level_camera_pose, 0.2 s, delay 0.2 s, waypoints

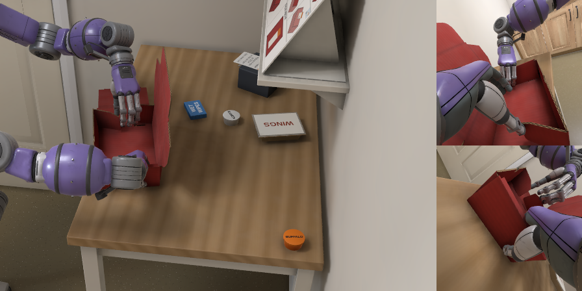R -144 1090 1195, 34 90 28, -32 -17 93, 7, tips 16 45 122, 21 68 124, 4 66 123, -12 64 120. L -215 1005 1359, -4 97 -25, -39 22 89, 67, tips 15 -1 126, 21 -81 125, 4 -84 125, -12 -82 122. Base. Camera 1892, 3 63 78, 100 -4 0
R464772549534590528468483593007t500500500i500500500m500500500r500500500 L446751590496597475461522589067t500500500i500500500m500500500r500500500 B500500500

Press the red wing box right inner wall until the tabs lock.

R464772549534590528468483593000t501523489i499482494m500494498r500496498 L448758589512599496472507596075t500499498i500490500m500492500r500489500
